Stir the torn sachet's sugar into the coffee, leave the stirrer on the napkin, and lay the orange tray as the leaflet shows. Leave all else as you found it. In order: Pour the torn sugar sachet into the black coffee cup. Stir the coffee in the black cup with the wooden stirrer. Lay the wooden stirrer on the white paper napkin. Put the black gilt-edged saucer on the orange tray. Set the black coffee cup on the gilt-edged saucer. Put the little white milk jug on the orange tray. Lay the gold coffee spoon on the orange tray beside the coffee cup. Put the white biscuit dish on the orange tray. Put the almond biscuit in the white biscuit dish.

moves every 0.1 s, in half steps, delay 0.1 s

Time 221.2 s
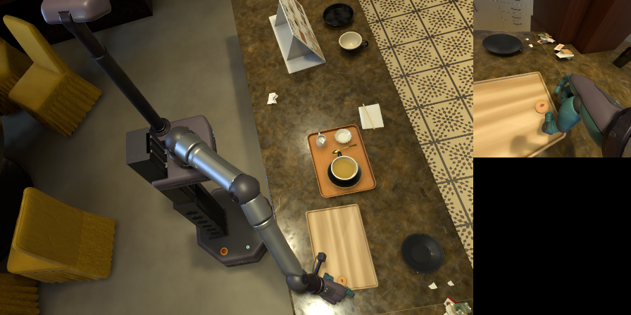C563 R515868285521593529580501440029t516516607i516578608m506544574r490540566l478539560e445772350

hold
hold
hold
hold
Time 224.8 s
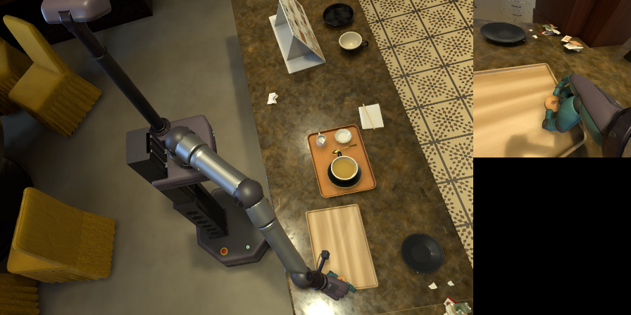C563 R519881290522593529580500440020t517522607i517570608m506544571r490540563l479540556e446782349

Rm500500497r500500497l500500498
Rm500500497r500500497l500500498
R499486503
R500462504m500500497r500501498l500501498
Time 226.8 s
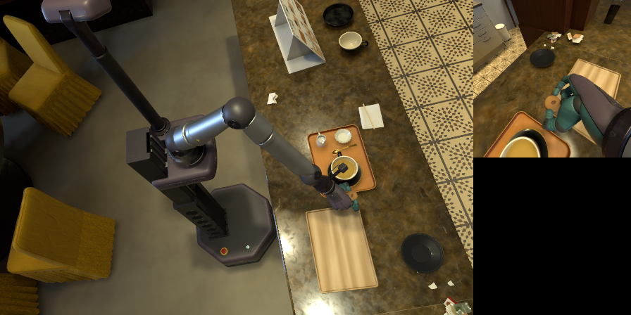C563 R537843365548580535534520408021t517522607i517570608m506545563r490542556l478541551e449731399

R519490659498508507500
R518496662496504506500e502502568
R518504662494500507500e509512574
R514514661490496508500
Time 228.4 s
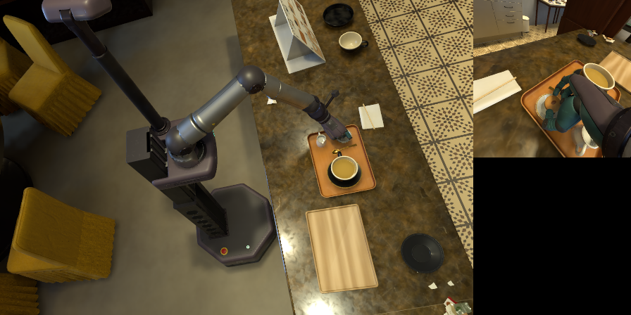C563 R539872445530593520555500416021t517522607i517570608m506545563r490542556l478541551e456753442

hold
hold
hold
R499498496
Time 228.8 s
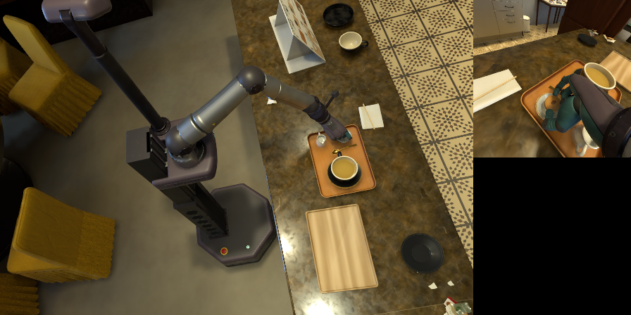C563 R539872445530593520555500416021t517522607i517570608m506545563r490542556l478541551e456753442

R498498494
hold
hold
hold
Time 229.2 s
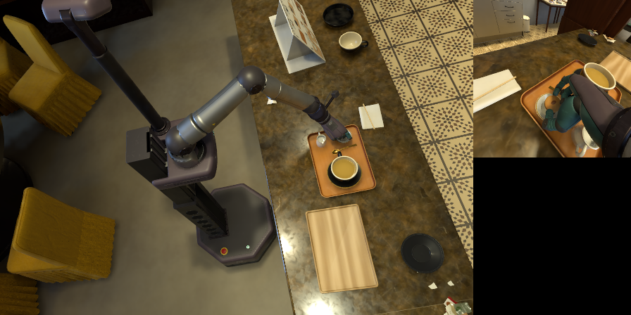C563 R539872444530593520555500416021t517522607i517570608m506545563r490542556l478541551e456753441

R497510497
R497522497
R497532497
R497532499
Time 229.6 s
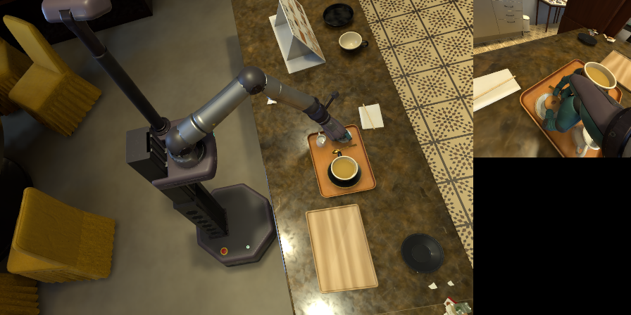C563 R539873444530593520555500416021t517522607i517570608m506545563r490542556l478541551e456754442

R497528497
R497520497
hold
hold
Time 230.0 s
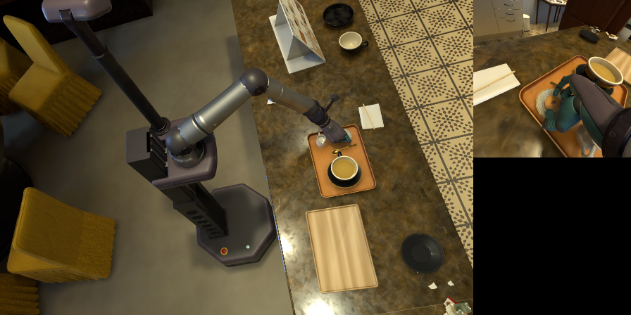C563 R539879444530593520555500416021t517522607i517570608m506545563r490542556l478541551e457759443

hold
Rt500504498i500495498
Rt500501499i500498499
Rt500499500i500501500
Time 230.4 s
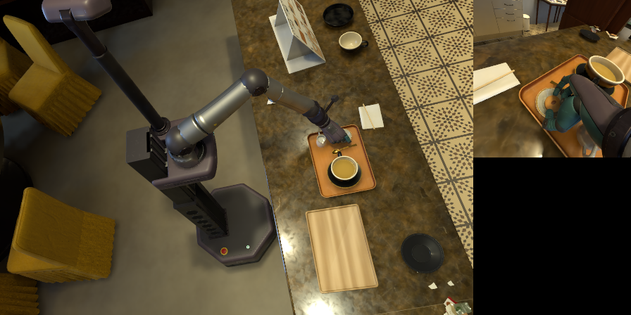C563 R539879444530593520555500416021t517522607i517570608m506545563r490542556l478541551e457759443

Rt499497500i500503500
Rt498496500i500504500
Rt500498500i500504500m500499504r500500503l500500502
Rt500499500m500499505l500500503
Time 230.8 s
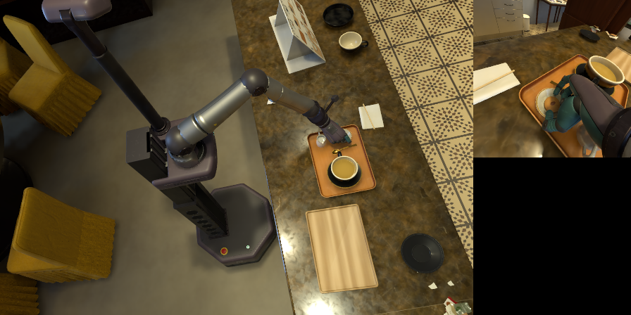C563 R539879444530593520555500416025t516519607i517574608m506545563r490542556l478541551e457759443

Rr500500503
Rm500500502
Rr500499501l500499501
hold
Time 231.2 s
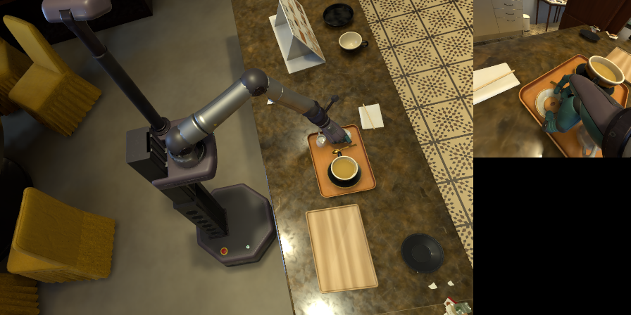C563 R539879444530593520555500416026t516518607i517575608m506544568r490542560l478541554e457759443

Rr500499501
R497496499l501499501
R497478499
R497454497
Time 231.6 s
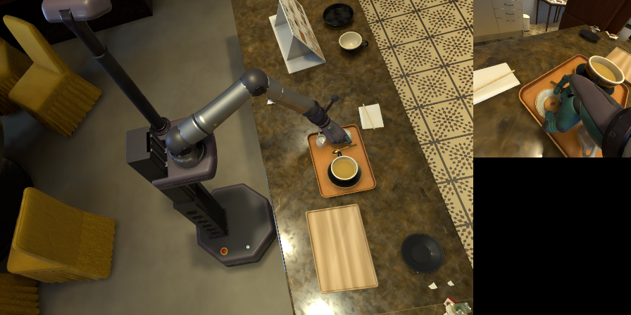C563 R539879444530593520555500416026t516518607i517575608m506544568r490541561l478540555e457758443

R489420493m500500503r500500502l500500502e478436487
R476394492m500500504r500499503e464412484
R448386487m500500505r500499503
R421394483r500500502l501500502
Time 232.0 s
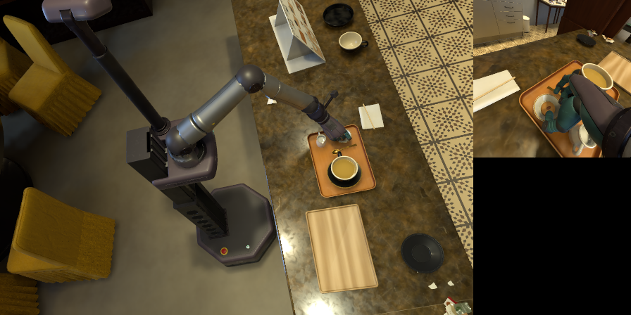C563 R538868444530593520555500416026t516518607i517575608m506544571r490541563l478539557e454749441

R399406476r500500502
R393414476m500500501
R402426477l500500501
R418440480
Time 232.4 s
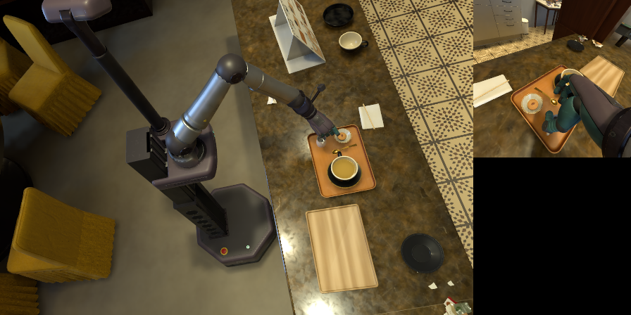C563 R520849440530593520555500416026t516518607i517575608m506544574r490540566l479539559e438727438

R447462484
R473482491
hold
hold
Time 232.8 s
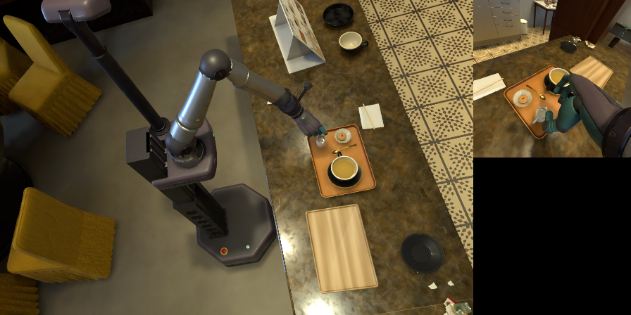C563 R512842438530593520555500416026t516518607i517575608m506544574r490540566l479539559e433721437

hold
R497498497
hold
hold
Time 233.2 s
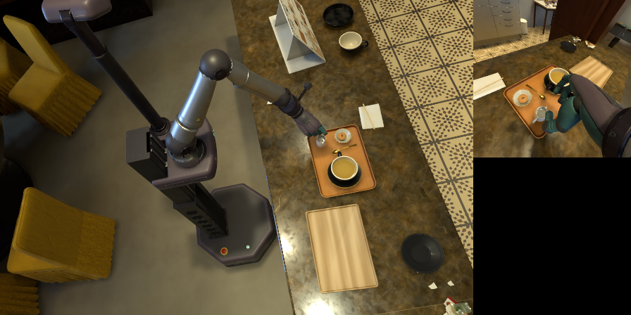C563 R512843438530593520555500416026t516518607i517575608m506544574r490540566l479539559e433721437

hold
hold
hold
hold
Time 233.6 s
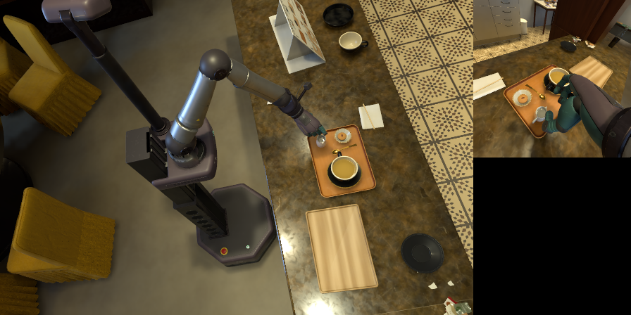C563 R512843438530593520555500416026t516518607i517575608m506544574r490540566l479539559e433721437

hold
hold
hold
hold
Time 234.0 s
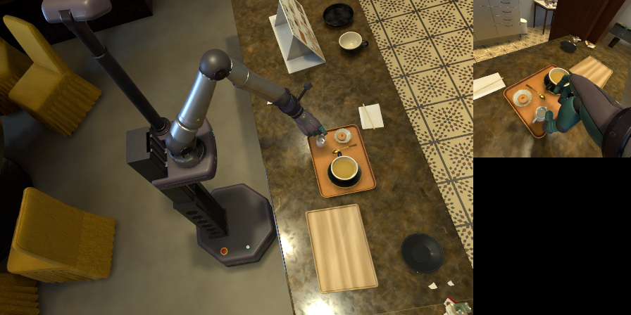C563 R512843438530593520555500416026t516518607i517575608m506544574r490540566l479539559e433721437

hold
hold
hold
hold
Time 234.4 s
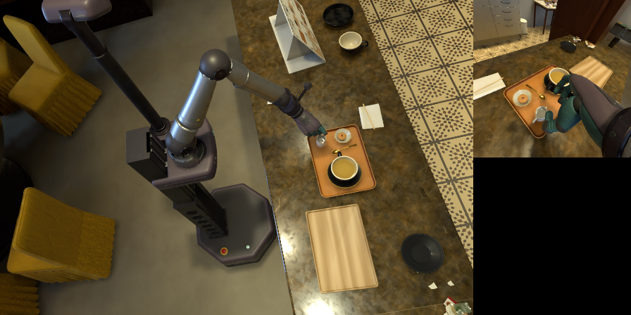C563 R512843438530593520555500416026t516518607i517575608m506544574r490540566l479539559e433721437

done
